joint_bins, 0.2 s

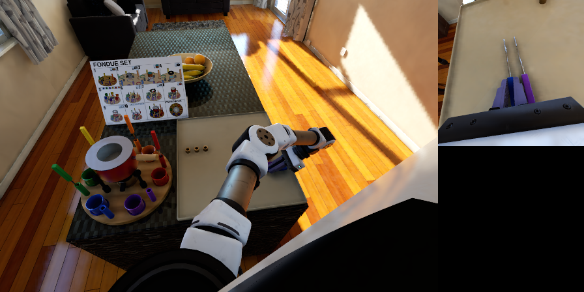R joints 45 82 116 50 92 108 -163, 534 -458 754, 26 65 -71, 92 -38 -1, 12. Torso joints 646. Base. Camera 238 -39 1434, 57 -33 -76, -50 -87 0

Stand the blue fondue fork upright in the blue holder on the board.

121 139 128 144 120 130 123 0 128 128 128 128
